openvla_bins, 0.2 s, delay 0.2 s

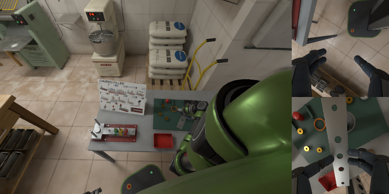R 301 145 938, 5 45 89, 87 41 -26, 29, tips 0 -22 129, 12 23 131, -12 23 131. L -241 552 636, -11 36 93, 38 88 -29, 70, tips 0 44 145, 12 -43 147, -12 -43 147. Base. Head -28 54. Camera 1831, 0 -58 -81

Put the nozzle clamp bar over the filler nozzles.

113 126 132 135 111 84 28 128 128 128 128 128 128 128 128 128 128 128 128 128 128 128 142 128 128 128 128 128 128 128 128 128 128 128 128 128 128
